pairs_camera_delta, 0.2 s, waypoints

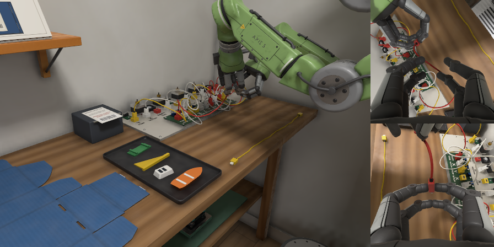R 191 -102 993, -58 82 3, -66 -49 57, 5, tips 18 -11 130, 18 10 130, -18 6 129, -18 -6 130. L 143 -120 889, 13 62 78, 18 76 -63, 37, tips 18 30 146, 18 -22 146, -18 -21 147, -18 18 146. Base. Camera 416, 1 -91 -41

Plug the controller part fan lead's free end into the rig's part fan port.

R: position x=-23 y=+13 z=+5 rotation rx=-7.4 ry=-5.9 rz=+10.5 grip=-5 thumb thumb_x=+0 thumb_y=+7 thumb_z=-4 index index_x=+0 index_y=-11 index_z=-6 middle middle_x=+0 middle_y=-9 middle_z=-5 ring ring_x=+0 ring_y=+9 ring_z=-6 | L: position x=+8 y=-19 z=+10 rotation rx=+2.6 ry=-8.8 rz=-10.8 grip=+1 thumb thumb_x=+0 thumb_y=+0 thumb_z=+0 index index_x=+0 index_y=+0 index_z=+0 middle middle_x=+0 middle_y=+0 middle_z=+0 ring ring_x=+0 ring_y=+0 ring_z=+0 | base forward=+0 left=+0 turn_left=+0.0
